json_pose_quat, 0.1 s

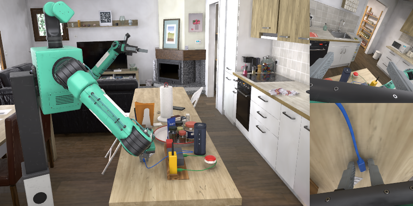R 451 -117 15, 11 40 -91, -97 26 0, 27. L 614 240 606, 41 -91 -7, -89 -41 19, 110. Base. Camera -142 -1482 767, 43 86 -27, 89 -45 -3
{"right": {"position": [0.451, -0.117, 0.015], "rotation": [0.169, -0.596, 0.774, 0.130], "gripper": 0.027}, "left": {"position": [0.614, 0.240, 0.606], "rotation": [0.424, 0.649, -0.338, 0.534], "gripper": 0.110}, "base": [0.000, 0.000, 0.000]}

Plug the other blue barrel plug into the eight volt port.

{"right": {"position": [0.451, -0.118, 0.014], "gripper": 0.000}}
